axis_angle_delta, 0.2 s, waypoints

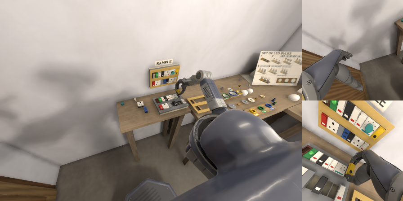R 479 -573 88, 10 10 -99, 96 -27 7, 39, tips 15 19 124, 24 73 125, 6 73 125, -10 42 56, -22 42 51. L 389 321 315, 0 0 -100, -100 0 0, 96, tips 15 12 123, 21 -106 124, 4 -106 125, -13 -107 122, -28 -104 102. Base. Head -35 45. Camera 99 -47 587, 59 -40 -70, -57 -82 0

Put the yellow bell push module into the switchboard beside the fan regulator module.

right position: -0.1 -0.9 -1.5; rotation: 0.90 -0.41 -0.13 0.4; gripper: 2.4; thumb: 0.1 1.7 -0.4; index: -0.1 -1.0 -0.2; middle: 0.0 -0.9 -0.3; ring: -0.1 0.0 0.1; little: 0.0 0.0 0.0
left position: 0.0 0.0 0.0
base: 0.0 0.0 0.0
